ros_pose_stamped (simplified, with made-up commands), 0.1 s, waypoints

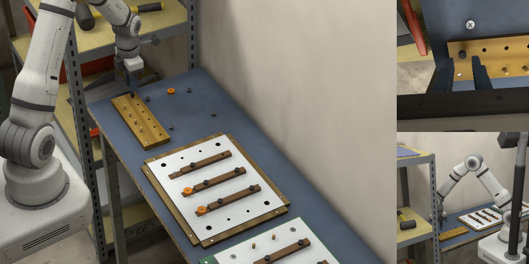R 482 263 70, 0 -1 -100, -8 -100 1, 26. Base. Camera -238 -1203 1344, 41 62 -67, 84 -55 0
pose: {position: {x: 0.4818, y: 0.2631, z: 0.0699}, orientation: {x: 0.999, y: -0.042, z: -0.001, w: 0.003}}
gripper: {position: 0.0258}
base: {forward: 0.0000, left: 0.0000, turn_left: 0.000}

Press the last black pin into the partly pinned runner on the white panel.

pose: {position: {x: 0.4821, y: 0.2631, z: 0.0697}, orientation: {x: 0.999, y: -0.042, z: -0.002, w: -0.002}}
base: {forward: 0.0004, left: 0.0000, turn_left: 0.000}
